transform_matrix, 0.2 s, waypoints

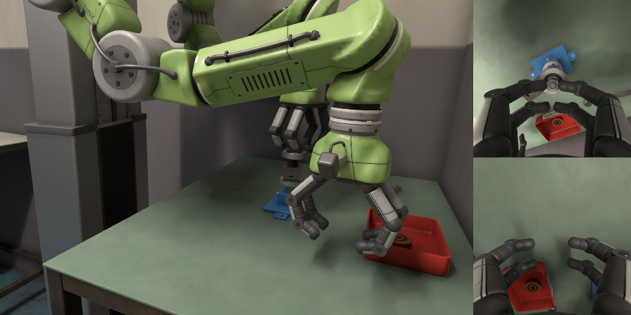R 420 -229 49, 0 0 -100, -94 34 0, 46, tips 18 -31 130, 18 31 131, -18 31 131, -18 -31 130. L 351 -22 118, 0 0 -100, 62 79 0, 14, tips 19 15 131, 18 -15 130, -18 -10 129, -18 10 129. Base. Camera 373 -645 260, -22 94 -25, 97 24 3
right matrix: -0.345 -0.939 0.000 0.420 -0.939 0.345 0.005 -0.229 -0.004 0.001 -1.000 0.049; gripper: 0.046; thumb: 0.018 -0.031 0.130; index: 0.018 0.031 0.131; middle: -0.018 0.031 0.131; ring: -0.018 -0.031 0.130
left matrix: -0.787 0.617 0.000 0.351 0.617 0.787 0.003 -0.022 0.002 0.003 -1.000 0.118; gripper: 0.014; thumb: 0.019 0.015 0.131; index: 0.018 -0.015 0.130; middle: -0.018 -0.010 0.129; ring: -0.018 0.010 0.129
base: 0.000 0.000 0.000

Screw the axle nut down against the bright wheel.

right matrix: -0.345 -0.939 0.001 0.419 -0.939 0.345 0.005 -0.229 -0.005 0.001 -1.000 0.049; ring: -0.018 -0.030 0.130
left matrix: -0.397 0.918 0.001 0.343 0.918 0.397 -0.005 -0.027 -0.005 -0.001 -1.000 0.118; gripper: 0.000; thumb: 0.019 0.010 0.129; index: 0.018 -0.009 0.127; middle: -0.018 -0.008 0.128; ring: -0.018 0.007 0.128
